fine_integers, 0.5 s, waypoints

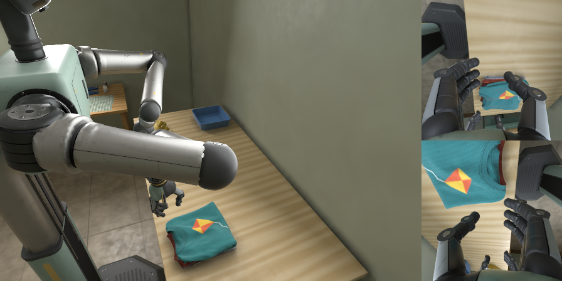R 323 -99 179, 15 7 -99, -99 2 -15, 45, tips 0 -32 145, 23 31 147, 0 31 147, -23 30 147. L 323 80 178, 14 -8 -99, 99 0 14, 45, tips 0 32 145, 23 -31 147, 0 -30 147, -23 -30 147. Base. Camera 253 -720 897, 29 77 -57, 94 -35 0
32297,-9874,17913,-20936,21301,-817,4492,0,-3201,14518,2303,3056,14679,0,3061,14703,-2303,3038,14680,32326,7964,17809,21162,21049,712,4468,0,3195,14497,2303,-3076,14712,0,-3043,14677,-2303,-2991,14701,0,0,0

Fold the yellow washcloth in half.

32259,-9848,17968,-20907,21261,-981,4526,0,-3228,14517,2303,3072,14675,0,3077,14699,-2303,3093,14676,32307,7953,17833,21073,20972,881,4531,0,3221,14495,2303,-3094,14708,0,-3089,14672,-2303,-3008,14697,-435,14071,-29
